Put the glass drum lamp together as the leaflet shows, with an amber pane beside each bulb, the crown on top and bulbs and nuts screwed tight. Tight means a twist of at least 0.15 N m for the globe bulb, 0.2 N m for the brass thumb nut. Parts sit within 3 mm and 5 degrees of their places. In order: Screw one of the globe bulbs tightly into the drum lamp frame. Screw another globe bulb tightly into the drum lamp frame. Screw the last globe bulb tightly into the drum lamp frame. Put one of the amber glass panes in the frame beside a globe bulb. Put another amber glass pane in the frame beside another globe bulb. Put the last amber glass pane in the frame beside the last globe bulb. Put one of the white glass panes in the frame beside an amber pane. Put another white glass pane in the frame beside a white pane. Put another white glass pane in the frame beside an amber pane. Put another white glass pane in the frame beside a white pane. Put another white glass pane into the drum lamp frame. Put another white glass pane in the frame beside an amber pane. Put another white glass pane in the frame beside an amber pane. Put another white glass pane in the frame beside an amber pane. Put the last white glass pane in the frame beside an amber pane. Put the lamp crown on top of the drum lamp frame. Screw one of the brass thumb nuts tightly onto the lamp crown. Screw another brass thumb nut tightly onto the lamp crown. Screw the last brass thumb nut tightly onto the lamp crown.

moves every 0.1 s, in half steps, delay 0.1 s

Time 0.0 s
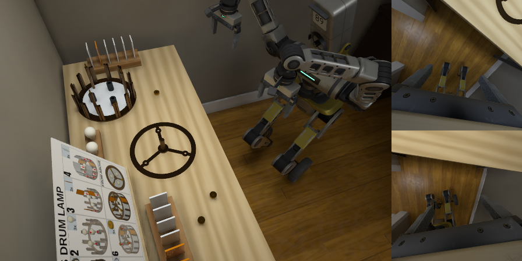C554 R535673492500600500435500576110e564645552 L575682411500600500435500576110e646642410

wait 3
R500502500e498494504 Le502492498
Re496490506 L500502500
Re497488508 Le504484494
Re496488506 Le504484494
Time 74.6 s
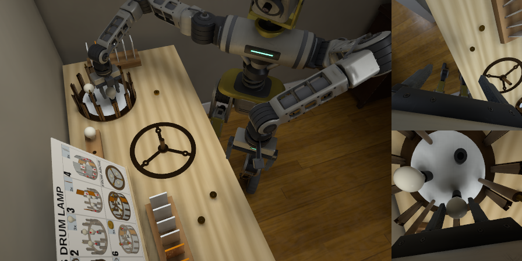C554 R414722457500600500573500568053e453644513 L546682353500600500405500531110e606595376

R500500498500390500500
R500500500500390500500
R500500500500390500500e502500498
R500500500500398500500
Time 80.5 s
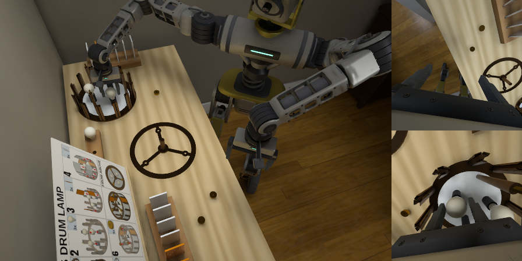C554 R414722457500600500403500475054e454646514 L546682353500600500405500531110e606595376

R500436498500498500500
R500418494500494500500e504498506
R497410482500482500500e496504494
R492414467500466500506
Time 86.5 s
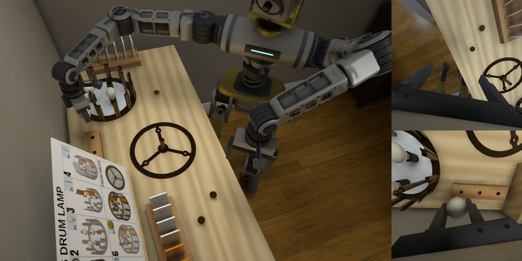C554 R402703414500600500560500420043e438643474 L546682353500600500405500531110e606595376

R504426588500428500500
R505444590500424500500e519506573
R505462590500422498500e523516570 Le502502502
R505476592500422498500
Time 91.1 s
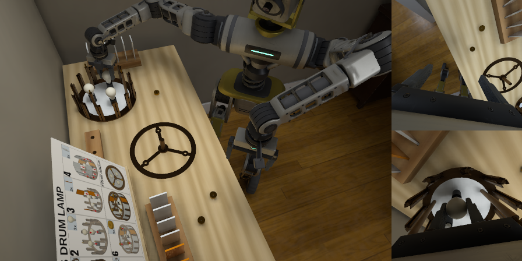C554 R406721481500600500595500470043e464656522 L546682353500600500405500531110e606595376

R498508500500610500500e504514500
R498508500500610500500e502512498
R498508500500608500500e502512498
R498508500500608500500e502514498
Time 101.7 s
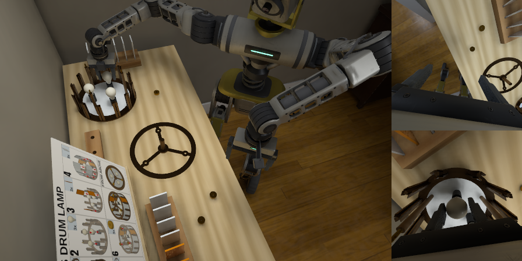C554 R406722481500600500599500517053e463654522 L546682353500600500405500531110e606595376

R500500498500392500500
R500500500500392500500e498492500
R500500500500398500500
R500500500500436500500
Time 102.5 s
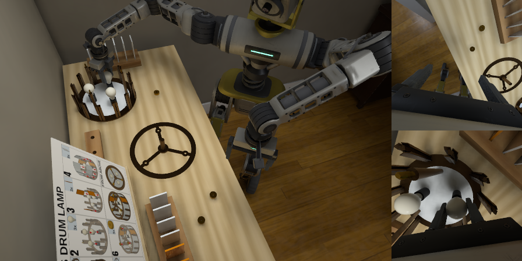C554 R406722481500600500539500592043e463652522 L546682353500600500405500531110e606595376

R498500500500500500490
R500500500500500500490
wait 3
R498500500500546500500e502510500
R498500500500592500500
R498500500500610500500e502510500
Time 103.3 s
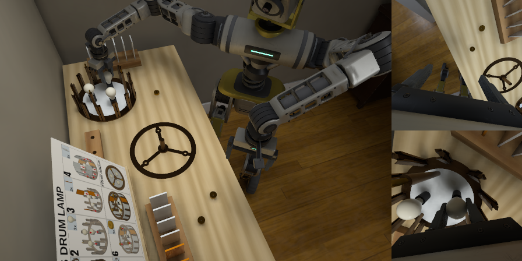C554 R406722481500600500559500581043e463652522 L546682353500600500405500531110e606595376

R500500500500612500500
R500500500500612500500e502510500
R500500500500612500500
R498500500500612500500e504514500
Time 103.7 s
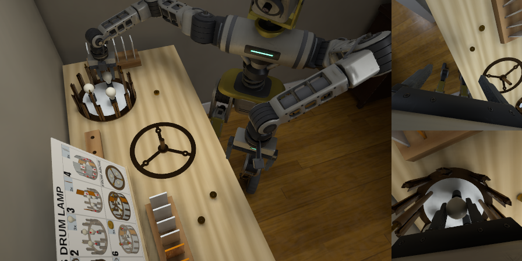C554 R406722481500600500599500511043e463654523 L546682353500600500405500531110e606595376

R498500500500610500500
R498500500500610500500e502508500
R500500500500610500500e502510500
R500500500500612500500
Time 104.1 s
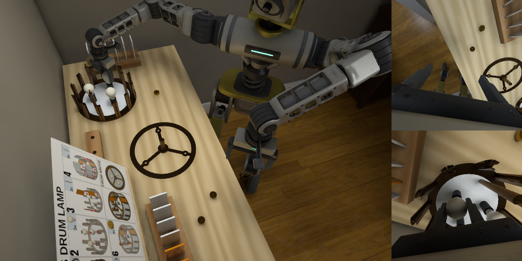C554 R406722481500600500575500434043e464656522 L546682353500600500405500531110e606595376

R498500500500612500500e502512498
R498500500500610500500
R498500500498610500500e504514500
R498500500500610500500e506518500
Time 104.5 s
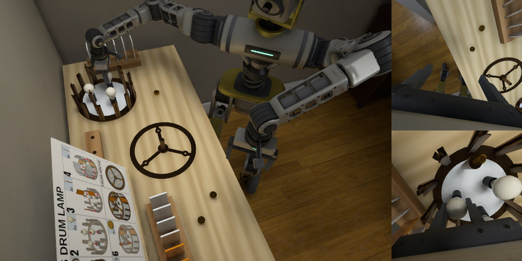C554 R406722481500600500503500400043e464658522 L546682353500600500405500531110e606595376

R498500500500612500500
R498500500498612500500e504516498
R498500500500610500500
R498500500500610500500e504516498
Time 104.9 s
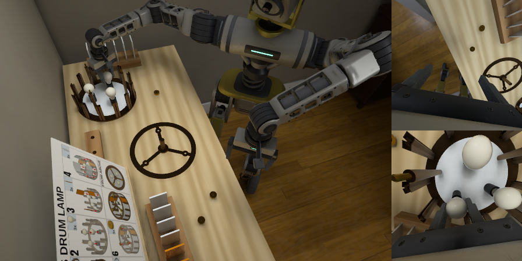C554 R406722481500600500428500430043e465661522 L546682353500600500405500531110e606595376

R498500500500612502500e506520498
R498500500500612500500
R498500500500610500500e506520496
R498500500500610500500
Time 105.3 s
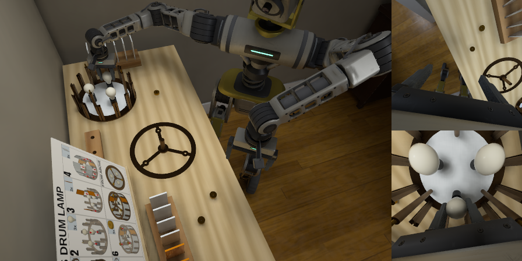C554 R406722481500600500400500506043e466665521 L546682353500600500405500531110e606595376

R498500500500604500500e506522494
R498500500500566500500
R498500500500526500510
hold
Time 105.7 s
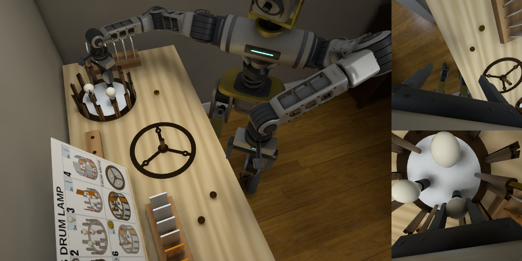C554 R406723481500600500421500561044e466669520 L546682353500600500405500531110e606595376

R500500500500498500500
R500498500500488500500
R500498500500472500500
R500498500500438500500e498490504
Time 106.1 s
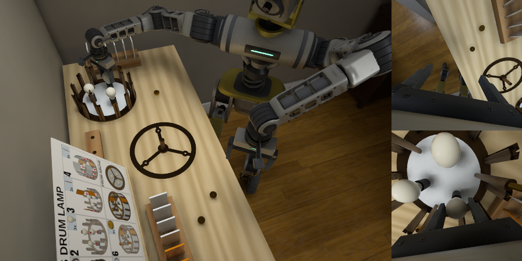C554 R406722481500600500418500557053e466669520 L546682353500600500405500531110e606595376

R502500500500408500500
R500500500500394500500e498484506
R500500500500392500500
R500500500500392500500e498484504
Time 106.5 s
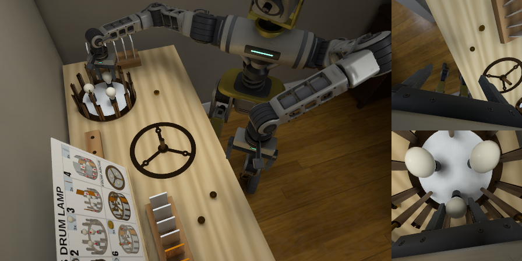C554 R406722481500600500400500493053e466665521 L546682353500600500405500531110e606595376

R500500500500392502500
R500500500500392500500e498486504
R500500500500392500500
R500500500500392500500e498488502
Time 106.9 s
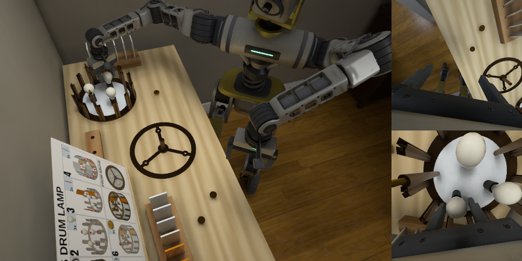C554 R406722481500600500436500423053e465662522 L546682353500600500405500531110e606595376

R500500500500392500500
R500500500500392500500e498486502
R500500500500392500500e498494500
R500500500500392500500
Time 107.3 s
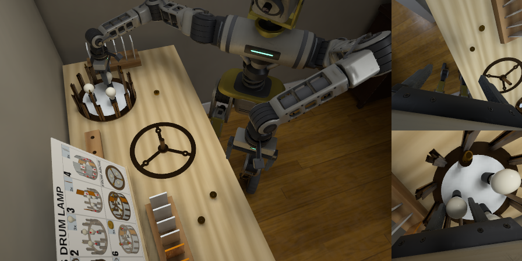C554 R406722481500600500511500401053e464658522 L546682353500600500405500531110e606595376

R500500500500392500500e498486502
R500500500500392500500
R500500500500390500500e500492502
R500500500500390500500
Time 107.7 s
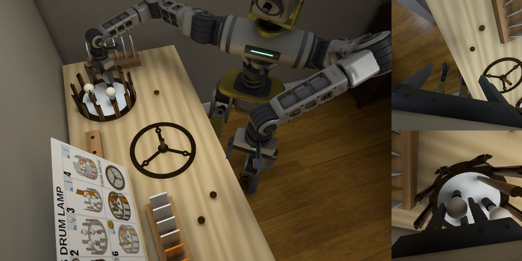C554 R406722481500600500580500440053e464656522 L546682353500600500405500531110e606595376

R500500500500392500500e498492500
R500500500500392500500
R500500500500392500500e500498500
R500500500500392500500
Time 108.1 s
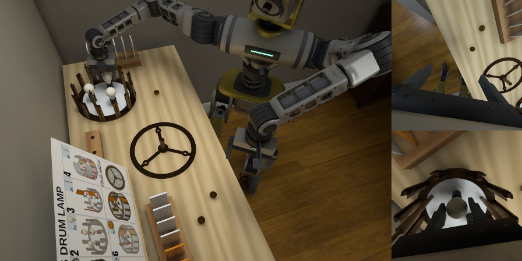C554 R406722481500600500599500517053e463654522 L546682353500600500405500531110e606595376

R500500500500392500500e498492500
R500500500500392500500
R500500500500400500500e500498500
R500500500500436500500
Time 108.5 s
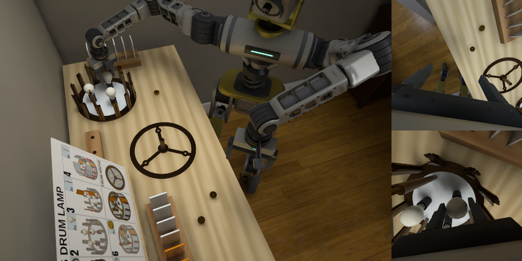C554 R406722481500600500556500583053e463652522 L546682353500600500405500531110e606596376

R500500500500476500484
hold
hold
hold
R500500500500544500493
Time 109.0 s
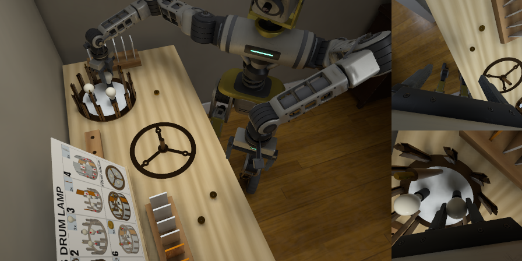C554 R406722481500600500540500592043e463652522 L546682353500600500405500531110e606595376

R500500500500588500500e502508500
R500500500500606500500
R500500500498606500500e502510500
R500500500498606500500
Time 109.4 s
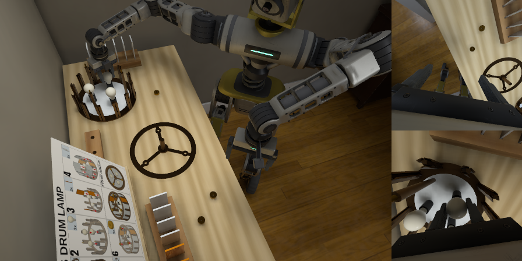C554 R406722481500600500580500560043e463653522 L546682353500600500405500531110e606595376

R500500498500606500500e502510500
R500500498500606500500
R500500498498606500500e502510500
R498500498500606500500
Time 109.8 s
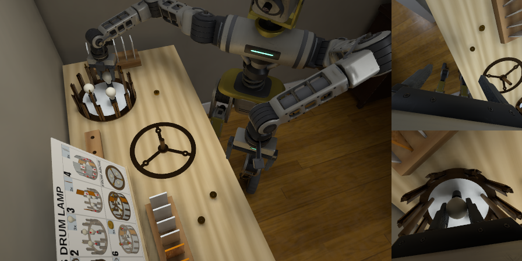C554 R406722481500600500599500485043e464655522 L546682353500600500405500531110e606595376

R498500500500606500500e502510500
R498500500500606500500e504516500
R498500498500606500500
R498500498498606500500e504512500
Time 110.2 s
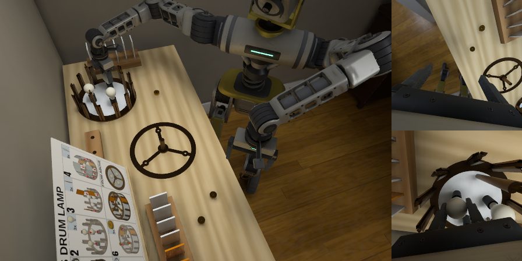C554 R406723481500600500559500419043e464657522 L546682353500600500405500531110e606595376

R498500500498606500500
R498500500500606500500e504512500
R498500500500608500500e504518498
R498500500500608500500
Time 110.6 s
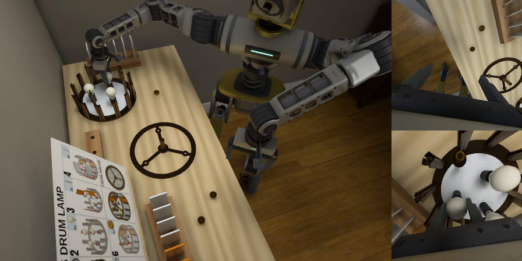C554 R406723481500600500484500401043e464659522 L546682353500600500405500531110e606595376

R498500500500602500500e504514498
R498500500500584500500
R498500500500568500500
R498500500500558500500e502512498
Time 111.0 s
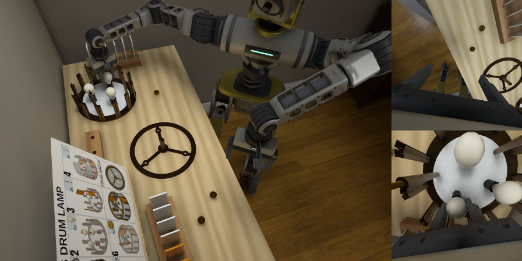C554 R406723481500600500422500437043e465662522 L546682353500600500405500531110e606595376

R498500500500556500500
R498500500500558500504
R498500500500558500500e504508500
R498500500500558500500
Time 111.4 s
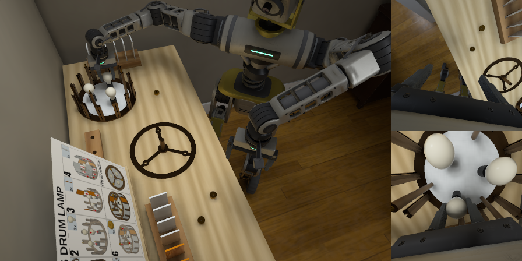C554 R406723481500600500403500475043e465664521 L546682353500600500405500531110e606595376

R498500500500554500500
R498500500500536502500e502510498
hold
hold
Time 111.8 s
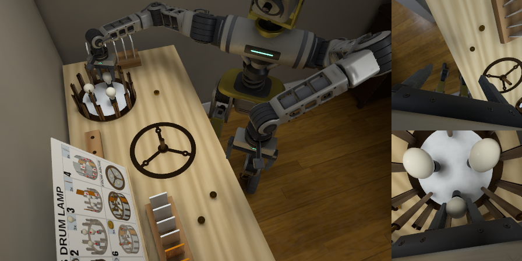C554 R406723481500600500400500508044e466665521 L546682353500600500405500531110e606595376

R498500500500502500511
R498500500500500500500
hold
R500496500
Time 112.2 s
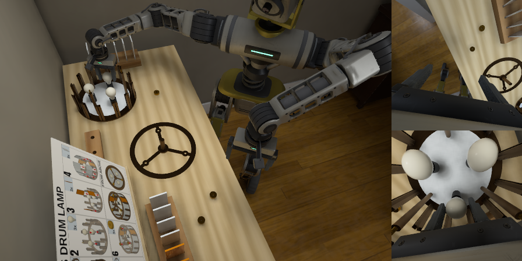C554 R406723481500600500400500508055e466666521 L546682353500600500405500531110e606595376

R502480500500500500500
R502460500
R500438502
R495424508500498500500e496486502
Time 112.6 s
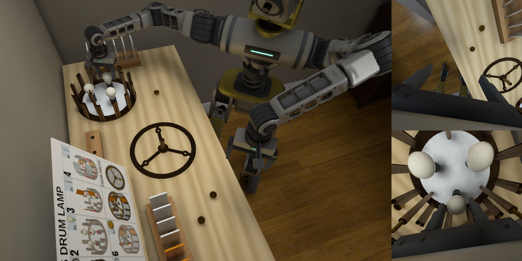C554 R406718481500600500400500508055e466664521 L546682353500600500405500531110e606595376

R485430535500490500500e496474506
R471446564500480500468e501462512
R458468589500472500500e499468508
R451486602500468500500
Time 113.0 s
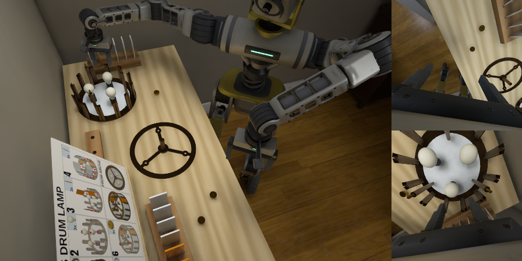C554 R403704488500600500400500501053e465659523 L546682353500600500405500531110e606595376

R450498606500468500500
R451500602500470500500
R458500587502474502500
R467500571502478502500
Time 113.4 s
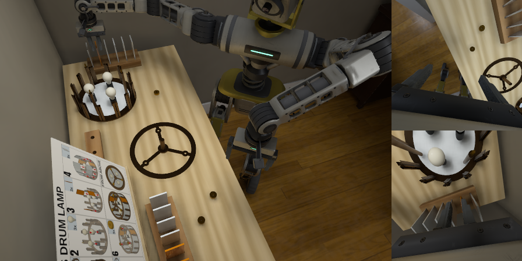C554 R392702510501600499402500478023e463654522 L546682353500600500405500531110e606595376

R477502548502486502500
R486502529502492502500
R493500513
hold
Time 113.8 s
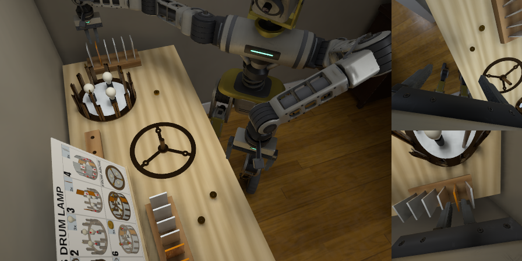C554 R387702521500600499406500467023e459651519 L546682353500600500405500531110e606595376

R500500502
hold
hold
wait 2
R502516500e498512498
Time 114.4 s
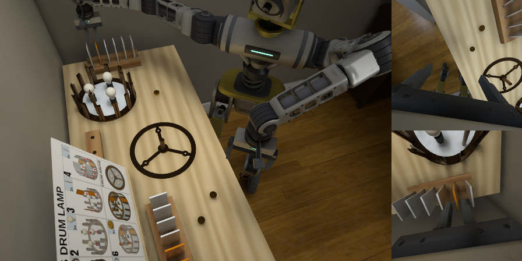C554 R387702522500600500406500466023e459651519 L546682353500600500405500531110e606595376

R502532500500502498500e502520496
R502544500
R500544500500500500500
R500534500
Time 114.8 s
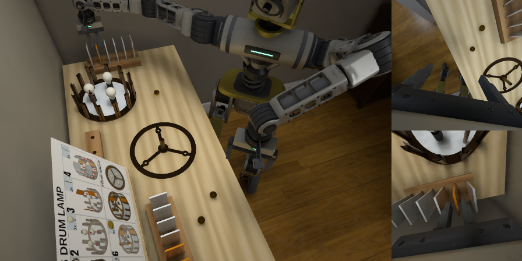C554 R387709522501600500406501467023e459654519 L546682353500600500405500531110e606595376

R500522500
R500510500
hold
hold
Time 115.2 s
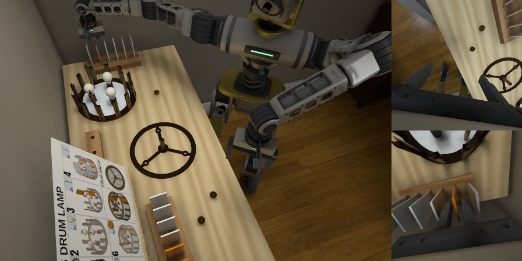C554 R388713522500600500406500467023e459656518 L546682353500600500405500531110e606595376

R500500500500500500478
hold
hold
hold
hold
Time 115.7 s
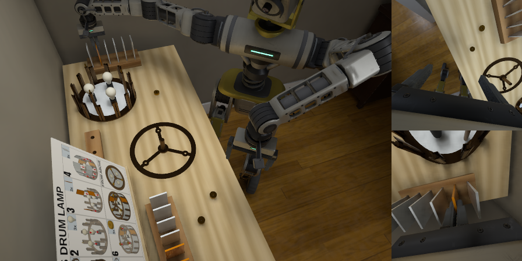C554 R388713522500600500406500467005e459656518 L546682353500600500405500531110e606595376

hold
R500478500
R500454500
R500432500
R500416500
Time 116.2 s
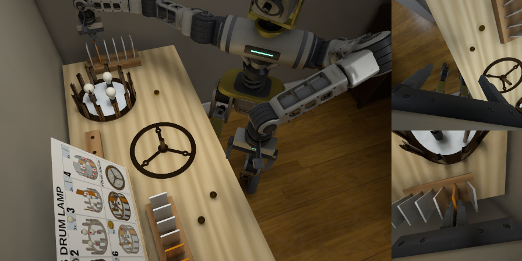C554 R387707522500600500406500467005e459654519 L546682353500600500405500531110e606595376

R500410500e494468498
R500410498e492468495
R500410494e487466491
R497412486e489452489 Le500500500
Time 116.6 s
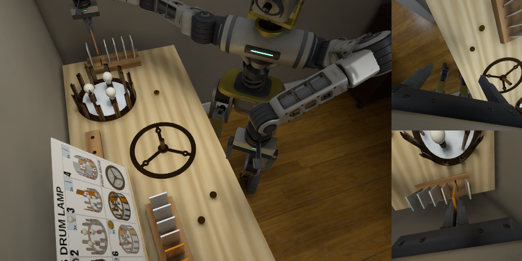C554 R387687522500600500406500467005e459646519 L546682353500600500405500531110e606595376

R494420466e487438485
R488428445e486436477
R482448415e480448467
R478470389
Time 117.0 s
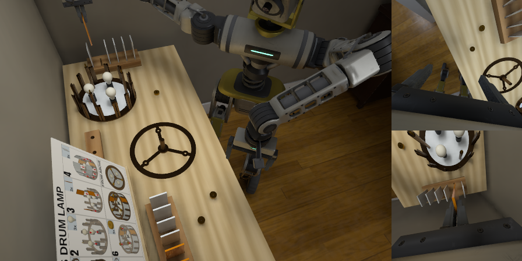C554 R385670513500600500406500467005e456634515 L546682353500600500405500531110e606595376

R475490378
R475504376
R475514378
R475522378
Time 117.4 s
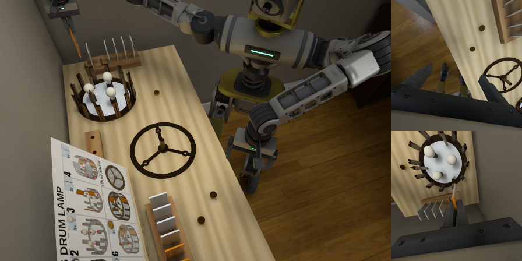C554 R380669486500600500406501467005e449632505 L546682353500600500405500531110e606595376

R475534381
R476544387
R482554413
R490560443
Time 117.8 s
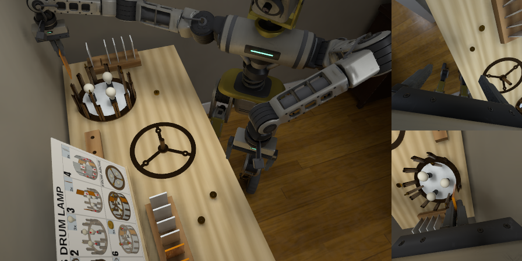C554 R375677461501600500406501467005e440639488 L546682353500600500405500531110e606595376

R494550474
R498532494
R500514500
hold
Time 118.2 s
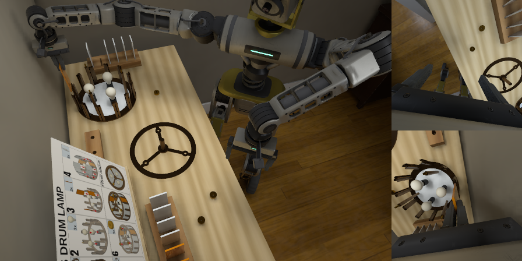C554 R374687456500600500406500467005e439642484 L546682353500600500405500531110e606595376

hold
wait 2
R500500500500502500500
hold
hold
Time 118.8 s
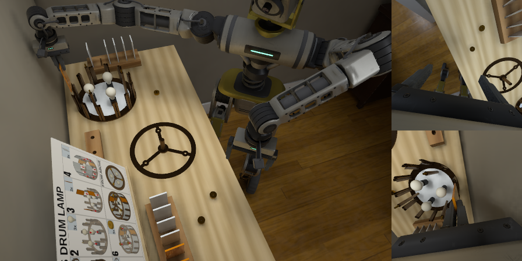C554 R374687456500600500405500467005e439642485 L546682353500600500405500531110e606595376

hold
R500512500
R500524500
R500526502
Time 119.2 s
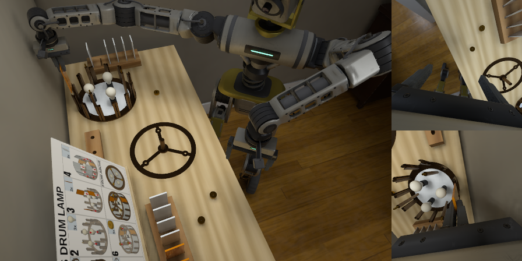C554 R374689456500600500405500468005e439642485 L546682353500600500405500531110e606595376

R500526502
R500526500
R500530500
R500546500
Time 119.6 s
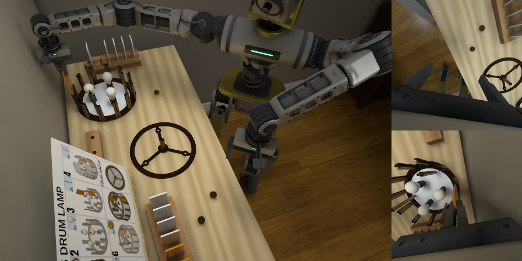C554 R374695456500600500405500468005e440642486 L546682353500600500405500531110e606595376

R500562500
R500562500
R500552500
R500538500
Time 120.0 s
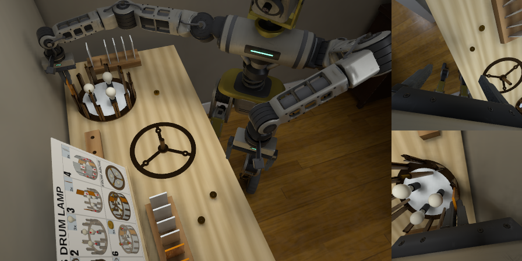C554 R374707456500600500405500468005e439644485 L546682353500600500405500531110e606595376

R500526500
R500518500
R500516500
R500510500
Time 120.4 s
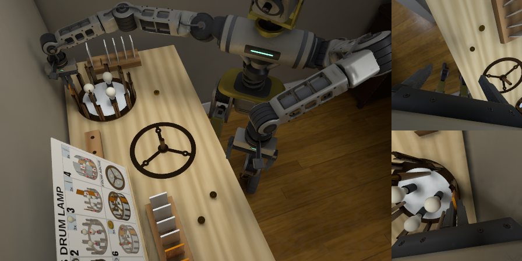C554 R374713456500600500405500468005e439645484 L546682353500600500405500531110e606595376

hold
hold
R500502500500500500510
R500500500
R500498500
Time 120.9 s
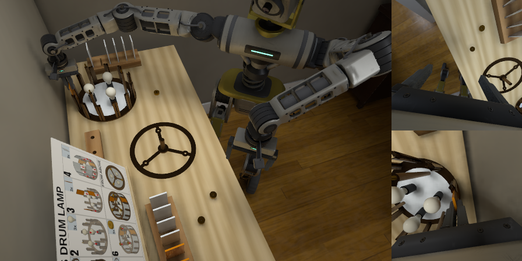C554 R374713456500600500405500468005e439646484 L546682353500600500405500531110e606595376

R500494500
R500480500
R500462500
R502438498500498500500
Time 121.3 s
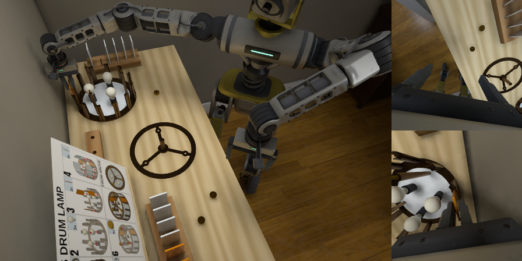C554 R374712456500600500405500468015e439645484 L546682353500600500405500531110e606595376

R510424493500494500500
R526432476500482500500
R545448457500470500507
R566470437500456500500e508480525
